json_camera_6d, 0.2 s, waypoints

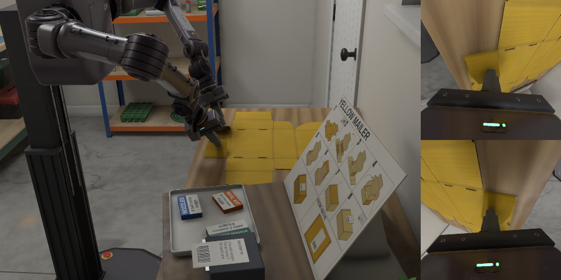R 23 7 1529, 47 57 67, -88 37 30, 0. L 42 -63 1670, 38 92 -4, 88 -37 -30, 0. Base. Camera 728, -5 -90 -44
{"right": {"position": [0.023, 0.007, 1.529], "rotation": [0.082, 0.730, -0.678, -0.879, 0.373, 0.296], "gripper": 0.000}, "left": {"position": [0.042, -0.063, 1.670], "rotation": [0.293, -0.083, 0.952, 0.877, -0.372, -0.303], "gripper": 0.000}, "base": [0.000, 0.000, 0.000]}

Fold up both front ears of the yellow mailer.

{"right": {"position": [0.025, 0.015, 1.550], "rotation": [0.090, 0.746, -0.660, -0.880, 0.370, 0.299], "gripper": 0.000}, "left": {"position": [0.041, -0.042, 1.664], "rotation": [0.299, -0.060, 0.953, 0.879, -0.371, -0.299], "gripper": 0.000}, "base": [0.000, 0.000, 0.000]}
